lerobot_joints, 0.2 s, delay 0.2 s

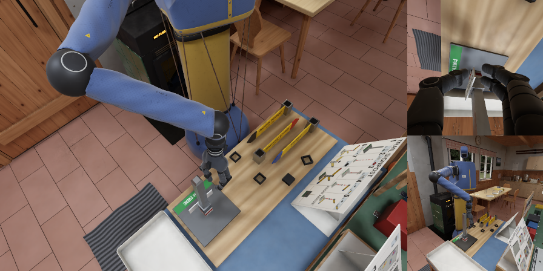R joints 88 33 -124 104 -59 -26 124, 740 -222 902, 24 -15 -96, 80 59 11, 25, tips 0 -25 176, 15 23 178, -15 23 178. Torso joints 922. Base. Camera 1137 -293 1922, -52 8 -85, 30 95 -10
{"j1.pos": 88.4, "j2.pos": 33.0, "j3.pos": -124.2, "j4.pos": 104.5, "j5.pos": -59.4, "j6.pos": -26.4, "j7.pos": 124.1, "grip.pos": 17, "thumb_x.pos": 0.0, "thumb_y.pos": -24.7, "thumb_z.pos": 176.1, "index_x.pos": 15.2, "index_y.pos": 23.4, "index_z.pos": 178.0, "middle_x.pos": -15.2, "middle_y.pos": 23.1, "middle_z.pos": 178.1, "t1.pos": 922.3, "forward.pos": 0.0, "left.pos": 0.0, "turn_left.pos": 0.0}

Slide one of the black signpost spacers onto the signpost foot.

{"j1.pos": 86.8, "j2.pos": 31.5, "j3.pos": -125.8, "j4.pos": 109.6, "j5.pos": -56.5, "j6.pos": -35.5, "j7.pos": 113.1, "grip.pos": 23, "thumb_x.pos": 0.0, "thumb_y.pos": -30.2, "thumb_z.pos": 176.1, "index_x.pos": 15.2, "index_y.pos": 29.0, "index_z.pos": 178.0, "middle_x.pos": -15.2, "middle_y.pos": 28.7, "middle_z.pos": 178.1, "t1.pos": 922.1, "forward.pos": 0.0, "left.pos": -0.1, "turn_left.pos": 0.0}
